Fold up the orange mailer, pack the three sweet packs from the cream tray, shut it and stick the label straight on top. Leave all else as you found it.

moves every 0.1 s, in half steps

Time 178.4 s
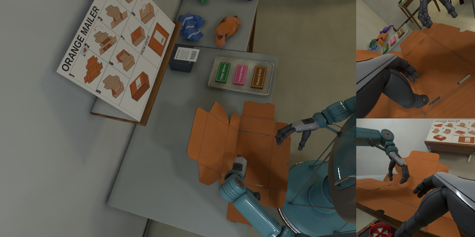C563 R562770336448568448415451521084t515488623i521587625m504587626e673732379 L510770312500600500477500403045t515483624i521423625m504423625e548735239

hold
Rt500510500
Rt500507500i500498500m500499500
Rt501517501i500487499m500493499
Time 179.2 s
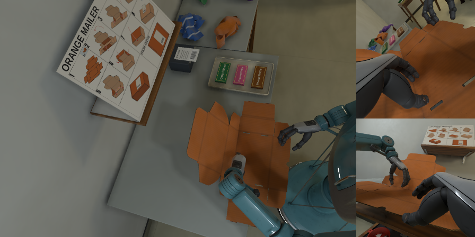C563 R563774336442563448420446525056t516513625i521582626m504584625e674732375 L510773314500600500477500403045t515483624i521423625m504423625e549736240

R474546509498508514500 L498530500
R460522513500506508500 L498522502
R454498513500502502500 L500520500
R458474509500496492500 L500520498t499498500
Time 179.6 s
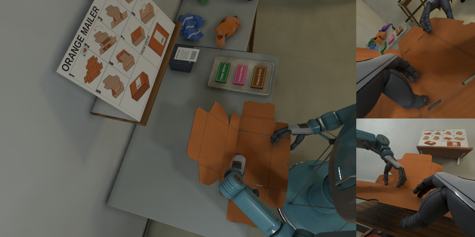C563 R555779339435558450425441529065t515507625i521587625m504587625e667738371 L509775314499600500477500403046t516485624i521424625m504424625e549736241

R472456503502490484500 Li500499501
R480446499503490480500
R478444497503492476500 Lt498497501m500498501
R468446497503494470500t501504500 Lm500499500
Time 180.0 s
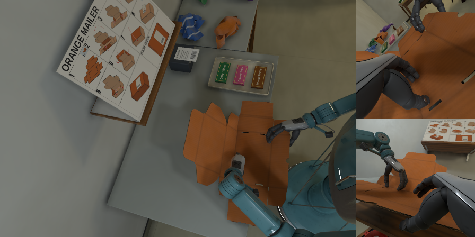C563 R551770339447567448416451522069t514503624i521587625m504587625e663737382 L509775314499600501477501403047t516485624i521424625m504423626e549736241

R458452499501494466500t502506500
R448464501501492464500 Lt498496500i501498501
R444476502501492462500t502506501e386514555 Li501498501
R442488504501492462500t502506501 Lt497496500
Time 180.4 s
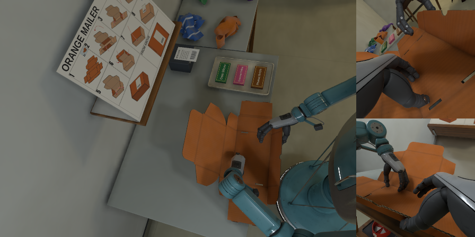C563 R543764339469579446405474517067t514505624i521587625m504587625e646740393 L509775314499600500478500403046t516484625i521424626m504423625e549736241

R440500506499492464500t503506501
R442510506497492466500t503508501 Lt497496499i501498500
R442520506497492468500t504509501 Lt497496499
R464520499497488470500t503510501 Lt497496499
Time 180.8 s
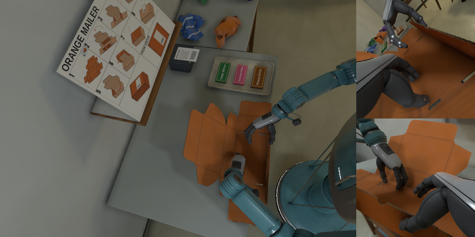C563 R533765340490583445401496512069t514503624i521587625m504587625e624740398 L509775314499600500477500403046t516484625i521423626m504423625e549736241

R496512490497482468500t503510500
R520510485497480468500 Lm500501500
R528514483497480468500
R526514487499492468500
